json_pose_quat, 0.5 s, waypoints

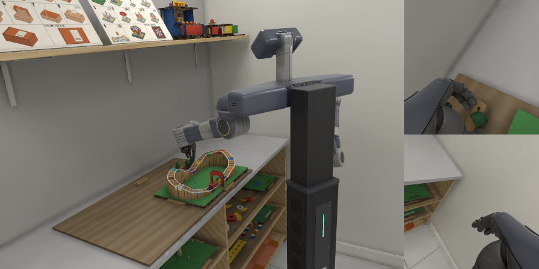R 299 -522 172, 0 0 -100, 83 -56 0, 96, tips 15 -12 123, 21 106 124, 4 106 125, -13 107 122, -28 104 102. L 712 107 65, 0 0 -100, -100 0 0, 39, tips 15 -19 124, 23 -74 125, 7 -74 125, -10 -40 66, -22 -39 60. Base. Camera -918 854 725, 85 -44 -28, -47 -88 -8
{"right": {"position": [0.299, -0.522, 0.172], "rotation": [0.001, 0.884, 0.467, -0.002], "gripper": 0.096, "thumb": [0.015, -0.012, 0.123], "index": [0.021, 0.106, 0.124], "middle": [0.004, 0.106, 0.125], "ring": [-0.013, 0.107, 0.122], "little": [-0.028, 0.104, 0.102]}, "left": {"position": [0.712, 0.107, 0.065], "rotation": [0.000, -0.706, 0.708, 0.001], "gripper": 0.039, "thumb": [0.015, -0.019, 0.124], "index": [0.023, -0.074, 0.125], "middle": [0.007, -0.074, 0.125], "ring": [-0.010, -0.040, 0.066], "little": [-0.022, -0.039, 0.060]}, "base": [0.000, 0.000, 0.000]}

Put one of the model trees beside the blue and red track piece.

{"left": {"position": [0.713, 0.107, 0.049], "rotation": [0.001, -0.706, 0.708, 0.001], "gripper": 0.006, "thumb": [0.015, -0.027, 0.124], "index": [0.023, -0.063, 0.125], "middle": [0.007, -0.064, 0.125], "little": [-0.021, -0.039, 0.060]}}
